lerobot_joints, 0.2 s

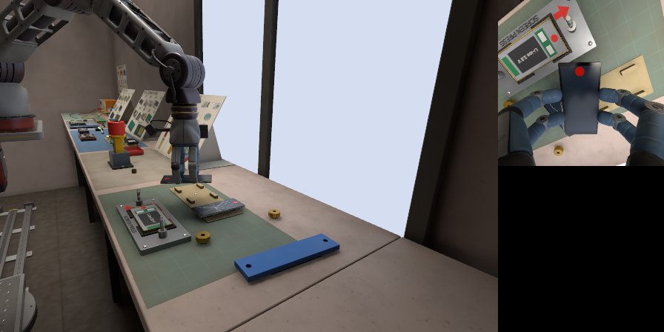R joints 58 60 67 0 52 -120, 634 -607 73, 1 -1 -100, 48 88 -1, 47, tips 18 -32 132, 18 31 131, -18 31 131, -18 -32 131. Torso joints 465. Base. Camera 377 -1210 290, 57 78 -27, 81 -59 3
{"j1.pos": 58.0, "j2.pos": 60.5, "j3.pos": 66.6, "j4.pos": 0.0, "j5.pos": 52.4, "j6.pos": -119.6, "grip.pos": 37, "thumb_x.pos": 18.4, "thumb_y.pos": -32.3, "thumb_z.pos": 131.8, "index_x.pos": 18.4, "index_y.pos": 30.7, "index_z.pos": 130.7, "middle_x.pos": -18.4, "middle_y.pos": 30.5, "middle_z.pos": 131.0, "ring_x.pos": -18.4, "ring_y.pos": -31.7, "ring_z.pos": 131.2, "t1.pos": 464.6, "forward.pos": 0.0, "left.pos": 0.0, "turn_left.pos": 0.0}

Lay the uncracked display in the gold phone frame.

{"j1.pos": 61.2, "j2.pos": 60.0, "j3.pos": 67.6, "j4.pos": 0.2, "j5.pos": 52.3, "j6.pos": -101.8, "grip.pos": 26, "thumb_x.pos": 18.4, "thumb_y.pos": -28.6, "thumb_z.pos": 130.7, "index_x.pos": 18.4, "index_y.pos": 24.4, "index_z.pos": 128.8, "middle_x.pos": -18.4, "middle_y.pos": 24.1, "middle_z.pos": 129.1, "ring_x.pos": -18.4, "ring_y.pos": -26.1, "ring_z.pos": 129.3, "t1.pos": 464.6, "forward.pos": 0.0, "left.pos": 0.0, "turn_left.pos": 0.0}
